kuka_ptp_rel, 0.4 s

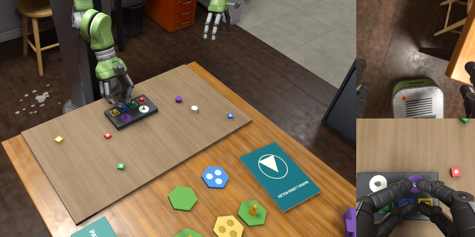R joints 41 -26 59 93 146 124 -149, 426 -447 84, 43 -17 -89, -37 -93 0, 4, tips 18 -11 146, 18 9 146, -18 9 146, -18 -9 146. L joints -7 -18 78 61 135 140 -136, 519 111 100, 19 -16 -97, -6 -99 16, 126, tips 18 74 147, 18 -74 147, -18 -74 147, -18 74 147. Torso joints 594. Camera 929 -1076 832, -29 64 -71, 87 49 7

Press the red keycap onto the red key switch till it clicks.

R: PTP_REL {A1 6.28, A2 13.77, A3 -2.27, A4 -14.80, A5 3.83, A6 -0.54, A7 -8.56}
R: GRIP(17.2)
R: SET_thumb({thumb_x 0.0, thumb_y -2.0, thumb_z 0.3})
R: SET_index({index_x 0.0, index_y 2.2, index_z 0.3})
R: SET_middle({middle_x 0.0, middle_y 2.5, middle_z 0.4})
R: SET_ring({ring_x 0.0, ring_y -2.2, ring_z 0.2})
L: PTP_REL {A1 0.05, A2 -0.17, A3 0.10, A4 0.13, A5 0.00, A6 0.04, A7 -0.06}
